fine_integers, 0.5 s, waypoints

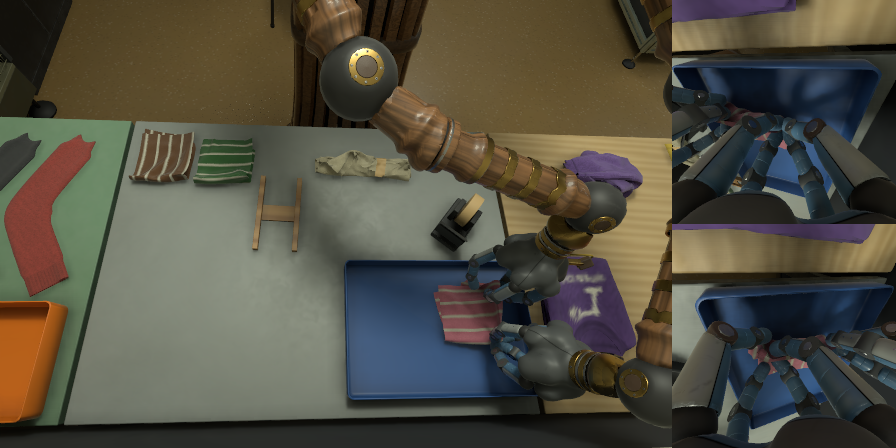R 686 279 57, 33 -17 -93, 66 -66 35, 18, tips 0 -38 179, 0 -15 170, -12 0 171, -44 0 179. L 781 279 61, -26 -17 -95, 69 66 -31, 0, tips 0 7 179, 11 0 179, -2 -13 180, -9 -2 181. Base. Camera 824 -112 800, -37 7 -93, 1 100 7
68631,27913,5687,26080,11058,3463,1795,0,-3764,17863,-25,-1453,17040,-1244,-9,17127,-4447,-42,17898,78141,27886,6063,-11715,-27023,3932,50,0,667,17898,1124,-42,17932,-179,-1343,17979,-941,-227,18059,0,0,0

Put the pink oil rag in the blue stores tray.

68572,29395,4701,26433,11087,3700,322,0,-3749,17860,-2135,-41,15401,0,-2249,15307,-4435,-42,17904,78175,29283,4713,-11623,-26968,3486,0,0,-1833,16117,-2551,-29,15223,-17,2363,15230,2843,14,15024,-6,-16,0
